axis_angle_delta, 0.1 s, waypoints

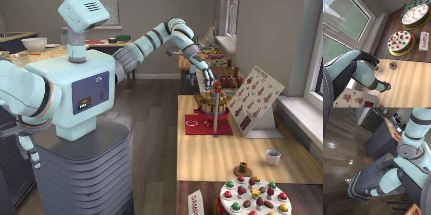R 315 -381 298, 1 1 -100, -97 25 0, 44, tips 13 11 105, 20 67 106, 6 68 106. L 454 228 330, 0 0 -100, -99 14 0, 58, tips 13 -4 104, 20 -75 105, 6 -75 105. Base. Camera 840 -633 629, -50 77 -39, 84 54 -2

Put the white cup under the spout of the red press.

right position: 0.3 0.2 0.0; rotation: -0.09 0.33 -0.94 0.8; gripper: 4.4; thumb: 0.0 0.0 0.0; index: 0.0 0.0 0.0; middle: 0.0 0.0 0.0
left position: 0.2 0.4 -0.2; rotation: -0.72 0.40 0.57 0.4; gripper: 5.8; thumb: 0.0 0.1 0.0; index: 0.0 -0.1 0.0; middle: 0.0 0.0 0.0
base: 0.1 0.0 0.0
